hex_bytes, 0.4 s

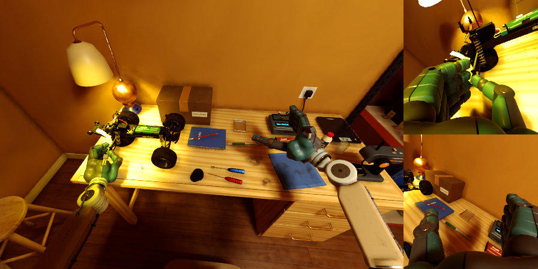R 313 472 503, -40 13 91, 86 -28 42, 156, tips 0 -96 181, 43 93 184, 14 93 184, -14 93 184, -43 93 184. L -447 619 480, -29 21 93, 86 47 17, 0, tips 0 14 178, 43 -11 181, 14 -11 181, -14 -11 181, -43 -11 181. Camera 695, 0 71 70, 100 0 0

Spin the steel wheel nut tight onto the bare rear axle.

8007FF8018008008000008008008008008008008008008008008008008008008007FF7FF7FF800800800E7E8008608168007B48108007B48108007B580F8007B4810
